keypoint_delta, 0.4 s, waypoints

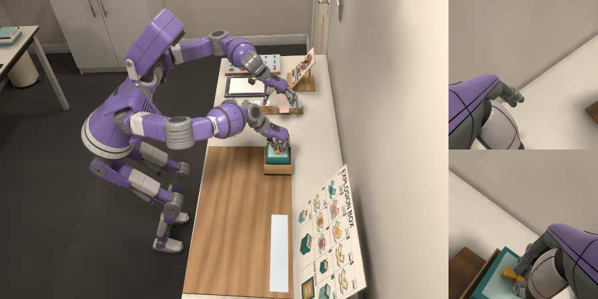R 103 1153 1136, 0 100 0, 100 0 -6, 5, tips 15 35 124, 23 56 125, 6 55 126, -10 43 56. L 124 1103 1355, 0 100 0, -99 0 11, 96, tips 15 12 123, 24 -105 125, 7 -107 125, -10 -40 66. Base. Camera 1269, -7 71 70, 100 10 0

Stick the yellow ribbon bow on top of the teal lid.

R500500500495499500505499500t500498500i500502500m500503500r500500500 L499500500503502500503499500t500500500i500499500m500500500r500500499 B500500500
